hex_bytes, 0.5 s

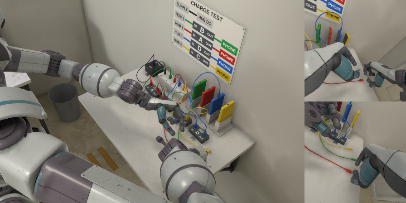R 163 1031 595, 0 100 0, 87 0 49, 8, tips 24 38 133, 26 78 135, 9 54 93. L 100 928 714, 39 55 -74, -87 -5 -50, 11, tips 22 -36 153, 23 -80 155, 8 -55 93. Base. Camera 1882, 0 73 69, 100 0 0

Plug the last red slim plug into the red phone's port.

801807A3481880E7E4EEA8008008008008008008008008007667F19A58138027F1E69800800800800800800800800800800800800
